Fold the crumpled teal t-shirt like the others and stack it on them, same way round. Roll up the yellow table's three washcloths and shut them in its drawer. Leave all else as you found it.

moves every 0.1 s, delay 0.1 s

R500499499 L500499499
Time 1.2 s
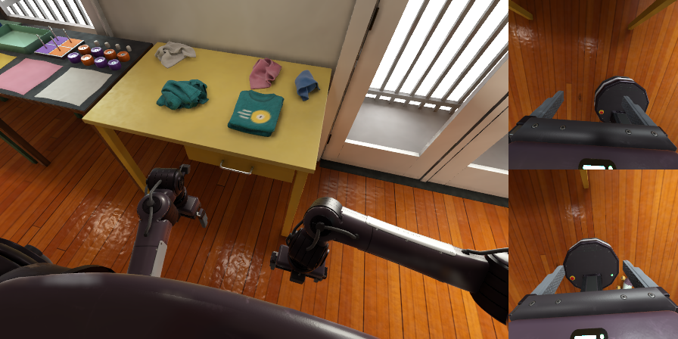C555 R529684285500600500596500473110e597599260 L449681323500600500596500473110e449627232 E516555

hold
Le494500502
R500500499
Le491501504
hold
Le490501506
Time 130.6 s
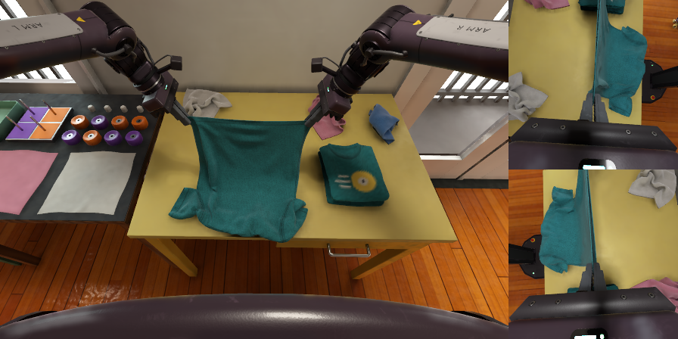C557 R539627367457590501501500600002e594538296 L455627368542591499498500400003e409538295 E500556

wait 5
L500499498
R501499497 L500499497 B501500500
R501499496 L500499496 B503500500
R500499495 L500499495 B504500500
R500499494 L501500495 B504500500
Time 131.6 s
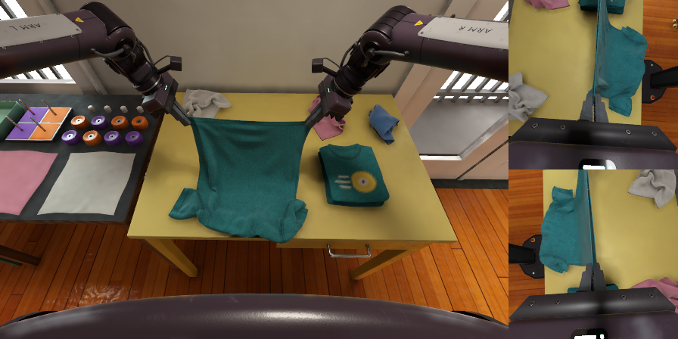C557 R539627366457590501501499600002e595538295 L455627367542591499498500400003e408538295 E500556

R501499493 L501500494 B505501500
R501499492 L500499492 B506501500
R500499491 L500499490 B507501500
R500499491 L500499490 B508500500
R501499490 L501499490 B510501500
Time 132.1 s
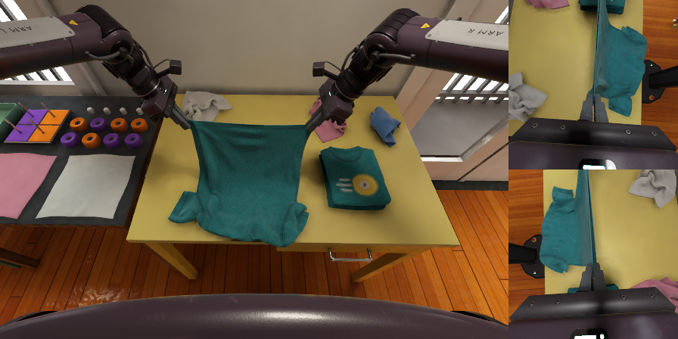C557 R539627363457590501501499600002e597538293 L456627364542591499498500400003e406538293 E500556

R502500489 L501499489 B510501500
R501500488 L501500488 B511501500
R501499487 L501499487 B512501500
R502499486 L501498486 B512501500
R502499486 L500499486 B512501500
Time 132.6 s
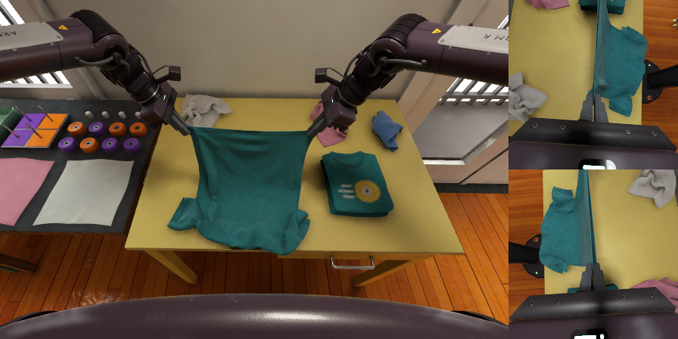C557 R540627357457590501501499600002e602538290 L456627358542591499498500400003e402537289 E500556

R501499485 L501499485 B514501500
R501499485 L501499485 B515501500
R501500485 L502500485 B515501500
R502499484 L501500484 B515501500
R502499483e505497494 L501499482 B515501500
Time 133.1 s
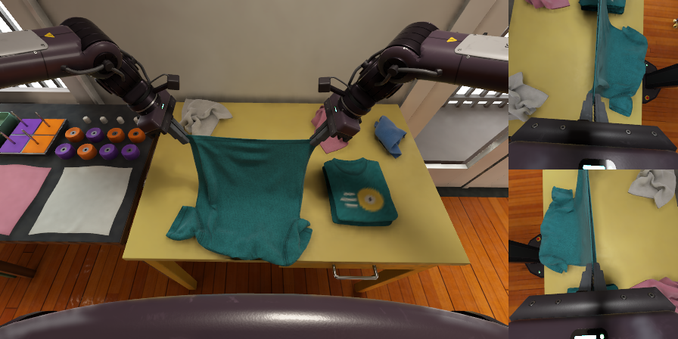C557 R540627349457590501501499600002e607538285 L457627351542591499498500400003e396537285 E500556

R501499482 L501499482e493499493 B516502500
R501499482 L501499483e495497494 B516502500
R501499483 L501499483 B516501500
R502500484 L501500482 B517501501
R502499483 L503499483 B517502500
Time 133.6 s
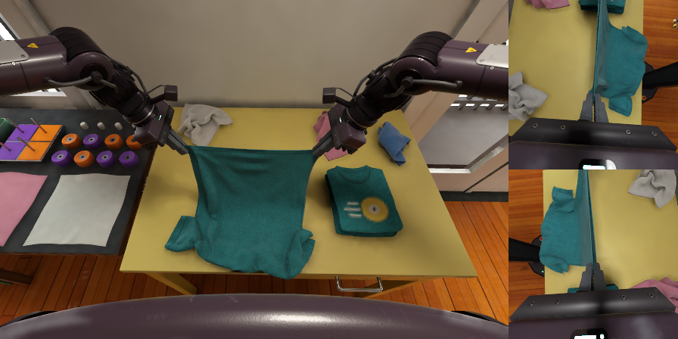C557 R541627340457590501501499600002e613537280 L458627341542591499498500400003e390537280 E500556

R502499482 L502499483 B517502500
R502499482 L501499482 B517501500
R501499482 L500499482 B517501500
R501500482 L501500482 B516501500
R502500483 L502500483 B516501500
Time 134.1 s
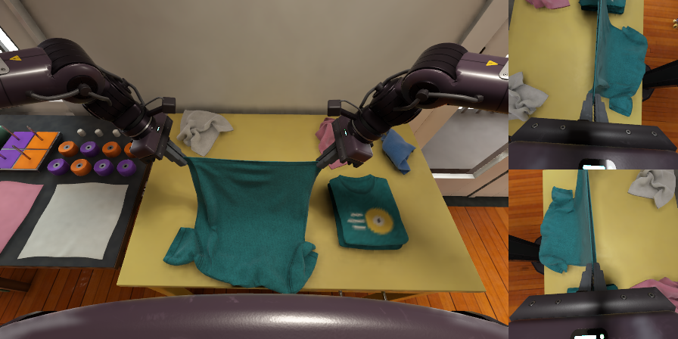C557 R542627330457590501501499600002e618538274 L458627332542591499498500400003e386538275 E500556

R502499483 L502499483 B516502500
R501499484 L501499483 B516502500
R501499484 L500499484 B515501500
R501499484 L501499485e497498495 B515501500
R502500484 L502499485 B515501500
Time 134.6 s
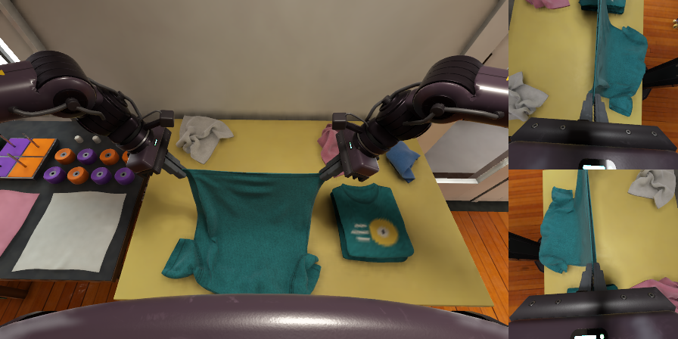C557 R543627323457590501501499600002e622539269 L459627324542591499498500400003e383539270 E500556

R502500485 L501500485 B514501500
R501499486 L501500486 B513501500
R501499486e503498494 L501499486 B512501500
R501499487 L500499487 B512501500
R501499488 L501499487 B511501500
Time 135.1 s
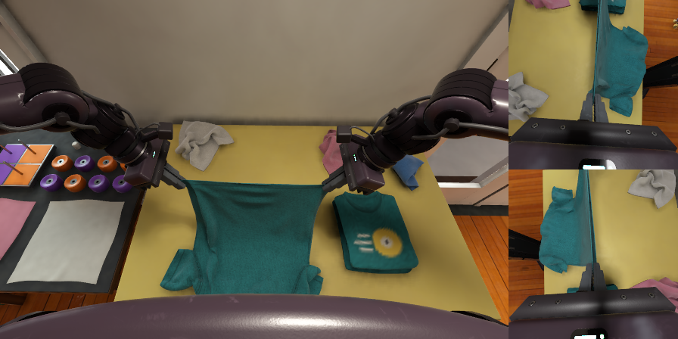C557 R543627315457590501501499600002e625541264 L460627316542591499498500400003e380540266 E500556

R501500489 L501499489 B510501500
R501500490 L501499490 B510501500
R501499490 L501499490 B509501500
R501499492 L500500492 B508501500
R500499492 L500500492 B507500500
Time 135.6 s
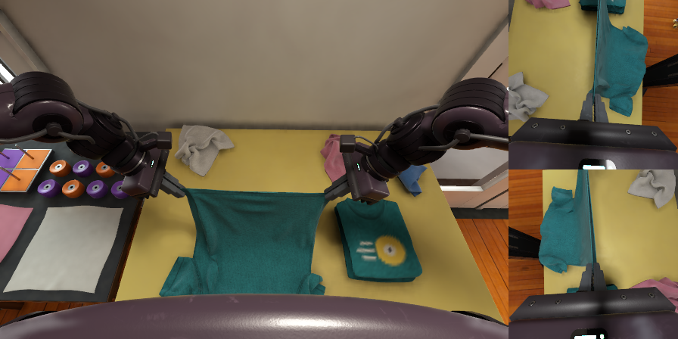C557 R544627310457590501501500600002e626542261 L460627312542591499498500400003e379541263 E500556

R500499493 L500499493 B506500500
R501500494 L501499494 B504501500
R501500495 L501499495 B503501500
R500499496 B503500500
L499499497
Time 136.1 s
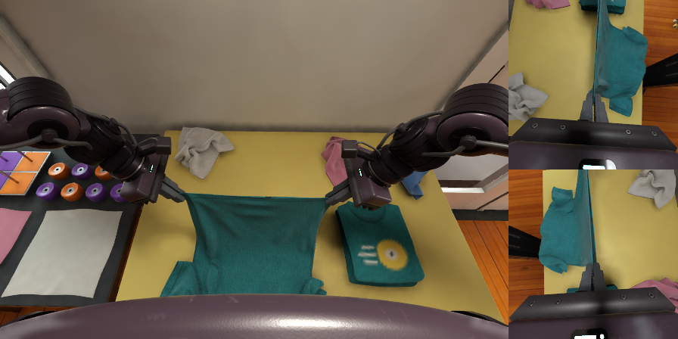C557 R544627308457590501501500600002e627543259 L460627309542591499498500400003e378541262 E500556

hold
hold
hold
hold
R500499499
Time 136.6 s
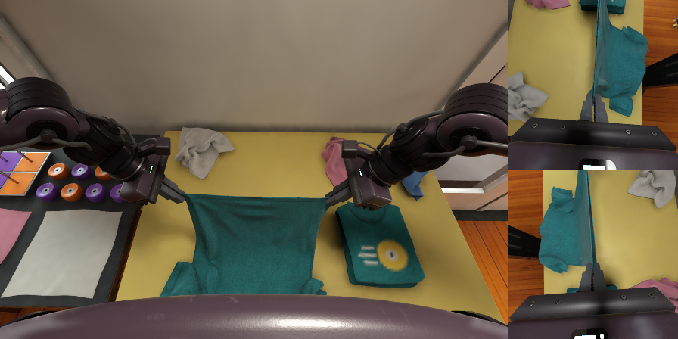C556 R544627308457590501501500600002e628543259 L460627309542591499498500400003e377542262 E500556

hold
R500498499e499503501 L500499499e501503501
Re500506499 Le500506499
Re500509499 Le500508498
Re500510499 L500498499e500510498
Re500512499 Le500512498
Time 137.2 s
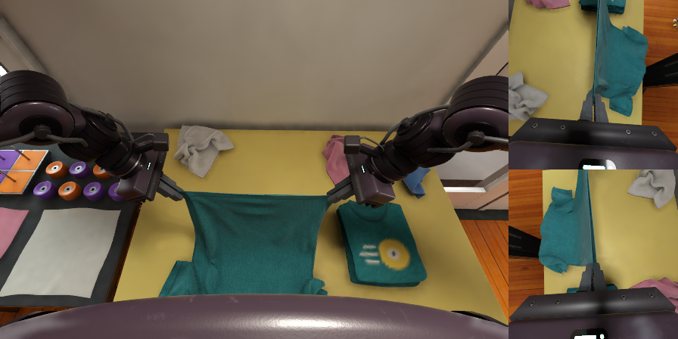C557 R544623308457590501501500600002e628542258 L460624309542591499498500400003e377541261 E500556

Re500514499 Le500514498
Re500514499 Le500514498
Re500514499 Le500514498
Re499514499 Le501514499
Re499515499 Le501514499
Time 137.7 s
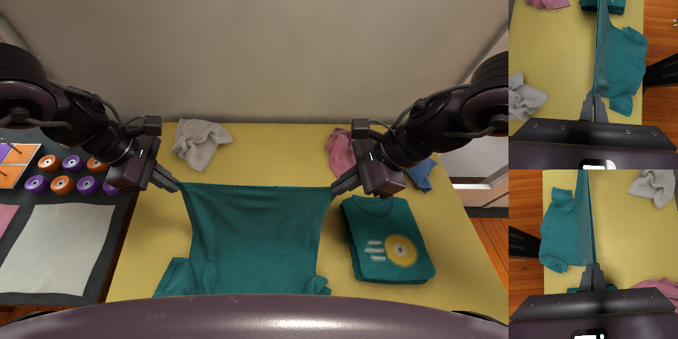C557 R544612308457590501501499600002e628541256 L460613309542591499498500400003e377539258 E500556

Re499514500 Le501514499
Re499512500 Le501512500
R500500499e499509501 L500500499e501509500
Re499507501 Le501507501
R500501499
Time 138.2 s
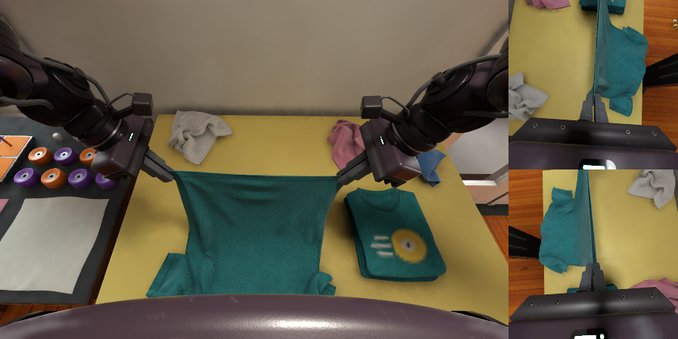C557 R544603308457590501501499600002e628538255 L460603309542591499498500400003e377536257 E500556

Re499502502 Le501502501
R500500499
hold
hold
hold
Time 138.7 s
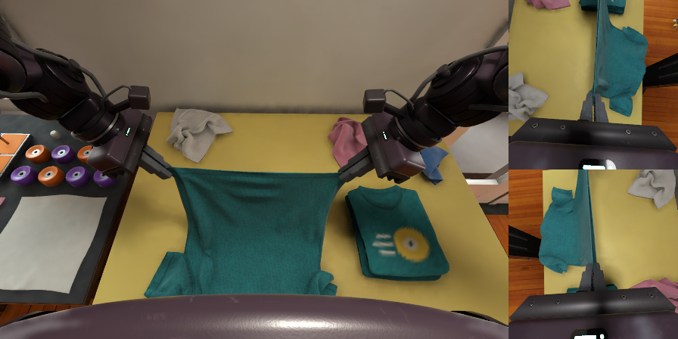C556 R544602308457590501501500600002e628537255 L460602309542591499498500400003e377535257 E500556

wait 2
R501509509 L500509509
R501518519 L500519519
R501522524 L500523523
R501522524 L500522523
R501521522 L500521522
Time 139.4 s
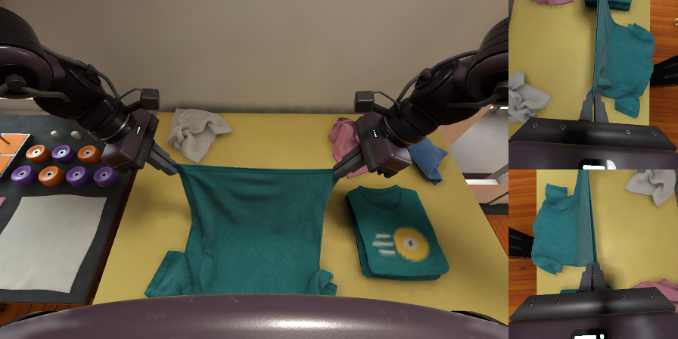C556 R544608315457590500501500600002e626537261 L461609316542591498498499400003e379535263 E500556

R501520521 L501520521
R501520521 L501520521
R501521522e489500520 L500520522
R501521522e488500520 L500521523
R501521522e486503521 L500521523
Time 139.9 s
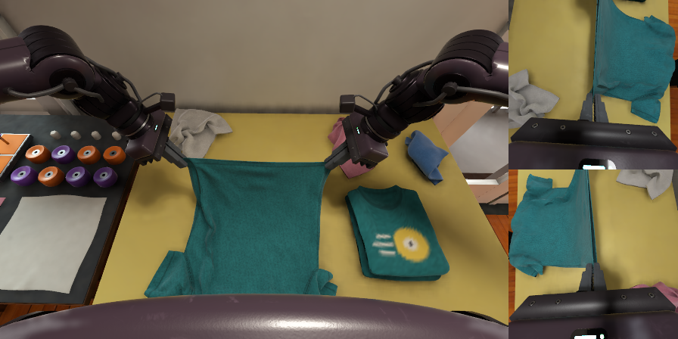C557 R544621328457590500501500600002e621537271 L461621329542591498498499400003e385537273 E500556

R501521522e487505520 L500521522
R500520522e485506521 L500520521
R501520522e485507520 L501520521
R501521522e484508520 L501521522
R501519520501500499500 L500519520501500501500
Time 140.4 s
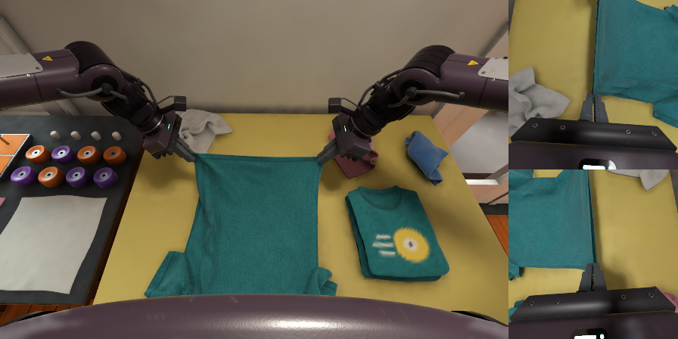C557 R545633340457590500501500600002e613540281 L461633342542591498498499400003e393540283 E500556

R501517518500500498500 L500517518501500502500
R501516516500501497500 L500516516500499502500
R501516516500501497500 L501516516500499502500
R501516517501500497500 L501515517501500502500
R500516517501500498500 L500515517501500503500
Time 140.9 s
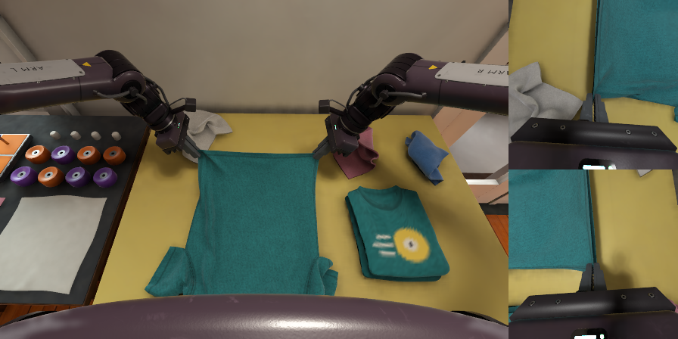C557 R545643351460592500501500600002e605544290 L461643352540592498498499400003e401545292 E500556

R500516516500500498500 L500516516e522508514
R501515516500500497500 L500516516501500502500
R501515517500500497500 L500516517501500503500
R501515516500501498500 L501515516
R501513514 L501512514500499501500
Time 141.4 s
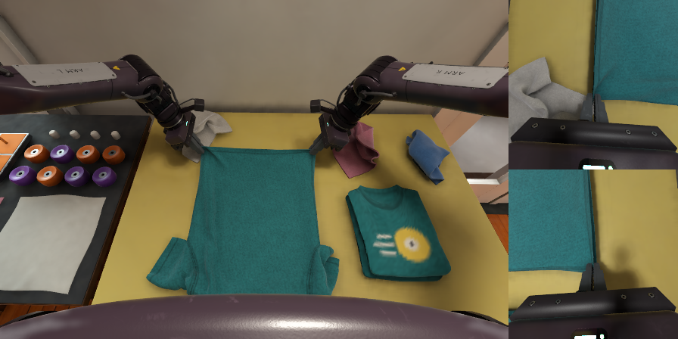C557 R545652362465594500501500600002e593550298 L462653363535594499498500400003e415550300 E500556

R501510511501500499500 L500509511
R501508510 L500508510
R500507509 L500508509
R500507510 L500508509
R501507509 L500507509501500500500
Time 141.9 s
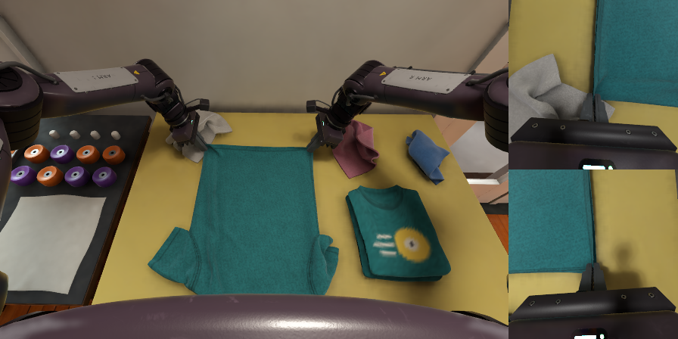C557 R546658369466594500501500600002e585555301 L462658370534594499499499400003e423556303 E500556

R501504505 L500504505
R500501500 L500501501
hold
hold
hold
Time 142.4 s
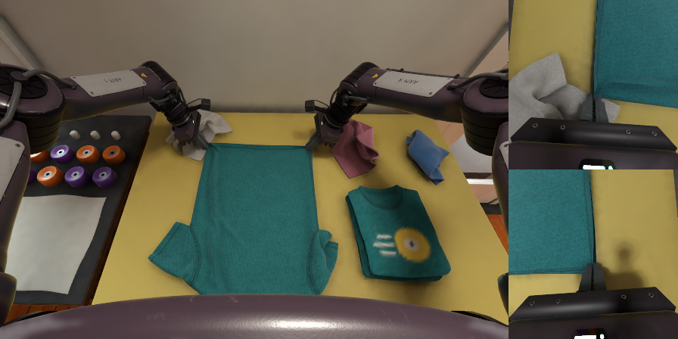C557 R546660371466594501501500600002e583557302 L462660372535594500498500400003e425557303 E500556

R500499500500500500510
R500498501500500500509
R500497502
R501496502500500500514
R500496502
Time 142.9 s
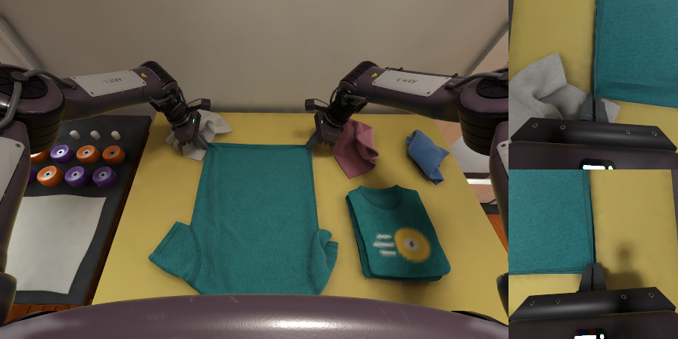C557 R546659372466594501501500600002e582557303 L462660372535594500498500400003e425557303 E500556

R500496502
R500491502
R500486502
R499483501
R498484498500501500500
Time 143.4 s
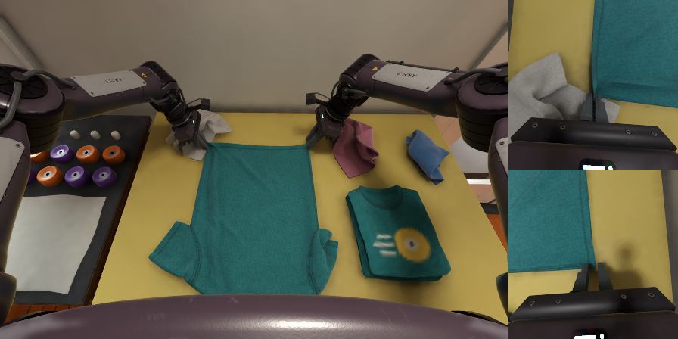C557 R546655374466594501501500600016e581554303 L462660372535594500498500400003e425557303 E500556

R488487488500502502500
R476491476500503504505
R472492471501504505500
R472492471501505505508
R471491471500504506500
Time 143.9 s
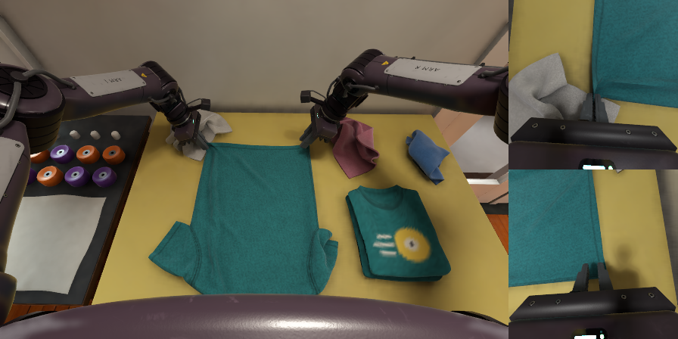C557 R538649366461592503506499600016e591551299 L462660372535594500498500400003e425557303 E500556

R470491471500504506510
R471492472501504505500
R471492471501504505503
R471491471500504505500
R472492471500504505500
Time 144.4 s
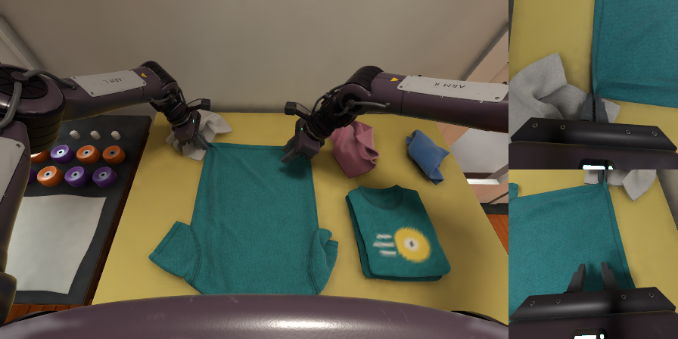C557 R520645349452587508515499599029e602553293 L462660372535594500499500400003e425557303 E500556

R472492472501504505500e505503495
R471492472501504506505e503503498 Le506507501
R471492471501504506500
R472492471500504505500
R472491472500504505500
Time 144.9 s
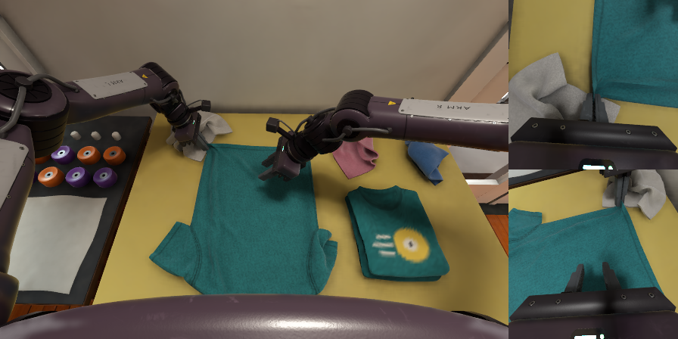C557 R504641334444582514523499597034e604556291 L462661373535594500498500400003e425559304 E500556

R471493472501504505500
R470498475501503503500
R469504477500503501503e481508513
R468506478500503501500e478508514
R469507478500503501500e477510513
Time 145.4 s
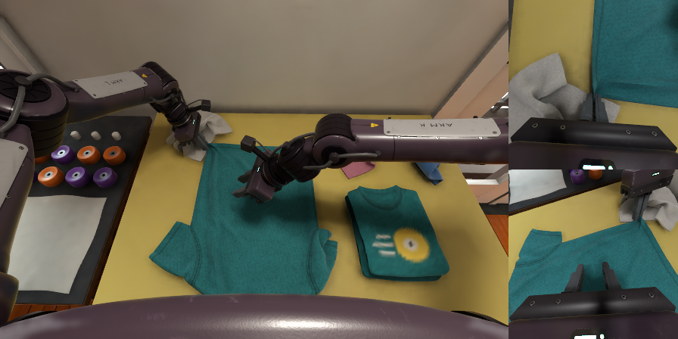C557 R488640320441579518530500595034e597561295 L462661373535594500498500400003e425559304 E500556

R470507478500503501500
R469506477501502501500
R469505478501502500500
R469506478500503500500
R469507478500503501500e468513508
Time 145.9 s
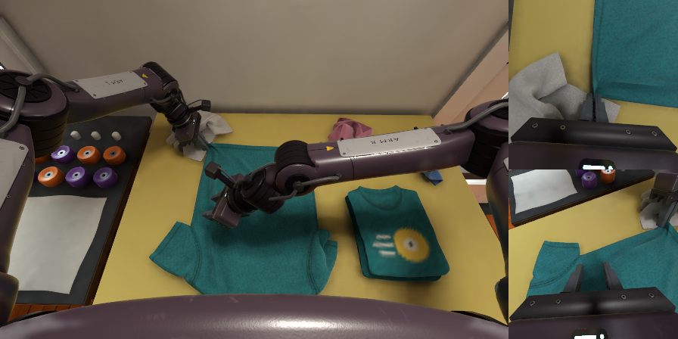C557 R472644310441578521534500594037e586567300 L462661373535594500499500400003e425559304 E500556

R470507478500503501500e467512506
R470506478501503500500e466514504
R470506479501503500500e466515502
R469506478500503501500e466515500
R469506478500503501500e466516497
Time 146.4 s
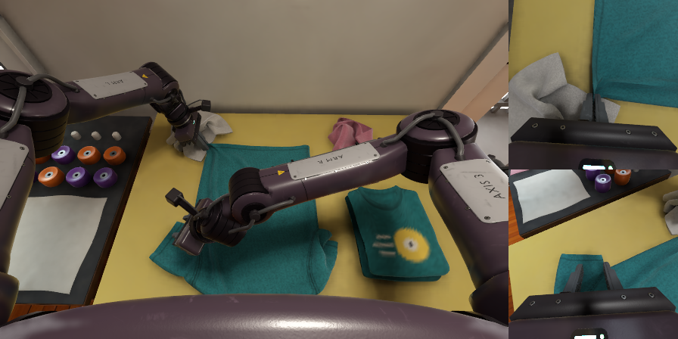C557 R455648298442577525540500592037e567575303 L462661373535594500498500400003e425559304 E500556

R470506478e466514495
R473506479500502501500e468512493
R484503487
hold
R501499500
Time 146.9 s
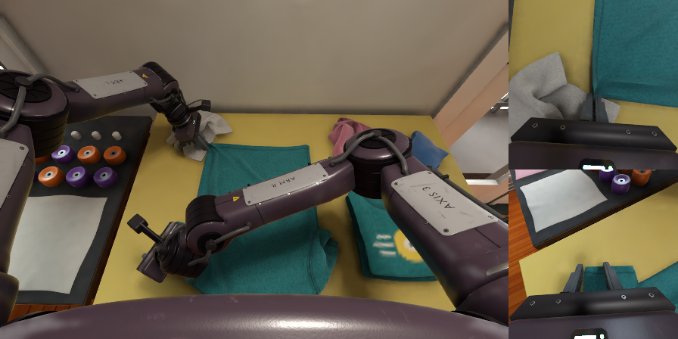C557 R440651288442577527543501590037e551582301 L462661373535594500498500400003e426559304 E500556

hold
hold
R501505498501501500500
R502510497501502500500
R502512497
